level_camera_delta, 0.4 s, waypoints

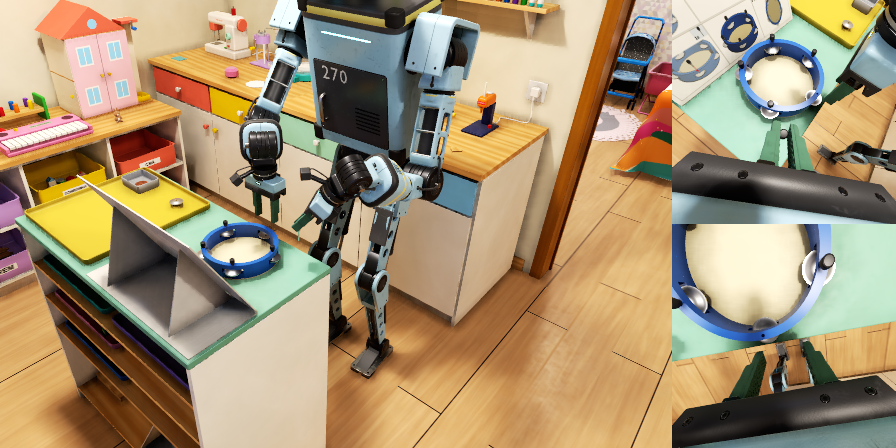R -172 763 1234, 0 100 -1, -78 1 63, 52. L -75 710 1105, -63 76 15, 24 1 97, 11. Base. Camera 1608, 1 54 84, 100 -3 0

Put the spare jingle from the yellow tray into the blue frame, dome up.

R375486577500512500500 L500500500500500500489 B500500500
